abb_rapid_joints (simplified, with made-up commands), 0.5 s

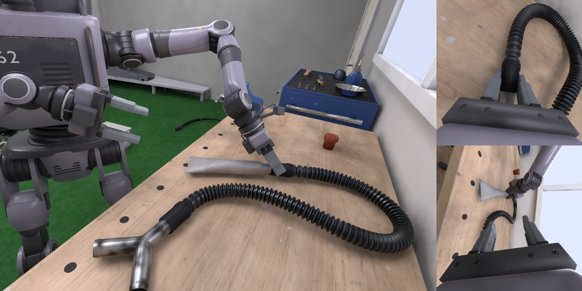R joints 67 7 -75 105 -139 41 -68, 397 198 169, 29 90 -33, -2 35 94, 57. L joints -52 111 26 100 -130 50 115, 499 544 34, 50 43 -75, 83 -50 27, 35. Torso joints 374. Camera 872 119 389, -75 45 -49, 47 88 8
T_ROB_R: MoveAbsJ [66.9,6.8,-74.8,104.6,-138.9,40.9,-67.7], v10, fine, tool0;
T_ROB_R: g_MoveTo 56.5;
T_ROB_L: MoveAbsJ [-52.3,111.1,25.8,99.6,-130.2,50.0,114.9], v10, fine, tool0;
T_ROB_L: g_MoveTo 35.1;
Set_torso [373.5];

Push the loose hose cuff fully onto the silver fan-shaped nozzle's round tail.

T_ROB_R: MoveAbsJ [67.0,6.6,-74.7,104.5,-138.8,41.0,-67.6], v10, fine, tool0;
T_ROB_L: MoveAbsJ [-48.3,112.1,21.9,100.7,-129.0,49.6,115.8], v40, fine, tool0;
T_ROB_L: g_MoveTo 60.1;
Set_torso [372.3];
